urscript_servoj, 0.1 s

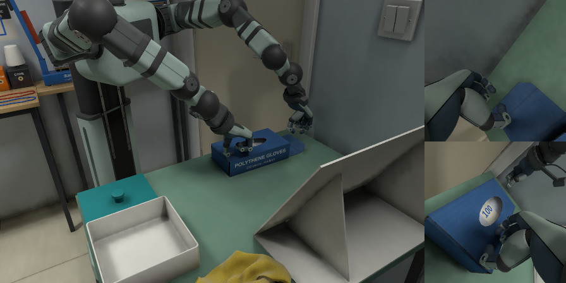R joints 113 22 35 97 5 -5 -70, 526 -63 51, 0 1 -100, 52 86 1, 13, tips 14 21 90, 14 58 91, 6 36 62, -8 34 56. L joints 103 -2 30 53 54 -29 30, 612 162 36, -17 -28 -95, -47 -82 32, 14, tips 14 -20 91, 14 -59 92, 5 -36 62, -8 -34 56. Torso joints 713. Base. Camera 895 -732 516, -49 72 -48, 84 55 -4
servoj([1.9722, 0.3833, 0.6085, 1.6928, 0.0930, -0.0928, -1.2263]) # right
rq_move(213) # right
set_thumb([0.014, 0.021, 0.090]) # right
set_index([0.014, 0.058, 0.091]) # right
set_middle([0.006, 0.036, 0.062]) # right
set_ring([-0.008, 0.034, 0.056]) # right
servoj([1.8001, -0.0305, 0.5225, 0.9316, 0.9468, -0.4976, 0.5292]) # left
rq_move(209) # left
set_thumb([0.014, -0.020, 0.091]) # left
set_index([0.014, -0.059, 0.092]) # left
set_middle([0.005, -0.036, 0.062]) # left
set_ring([-0.008, -0.034, 0.056]) # left
set_torso([0.713])
set_base([0.000, 0.000, 0.0000])

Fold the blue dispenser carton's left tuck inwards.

servoj([1.9640, 0.3771, 0.6058, 1.6869, 0.0970, -0.0934, -1.2261]) # right
rq_move(206) # right
set_thumb([0.014, 0.022, 0.090]) # right
set_index([0.013, 0.063, 0.094]) # right
servoj([1.7614, -0.0290, 0.5253, 0.9191, 0.9237, -0.4795, 0.5415]) # left
set_base([0.000, 0.000, 0.0004])
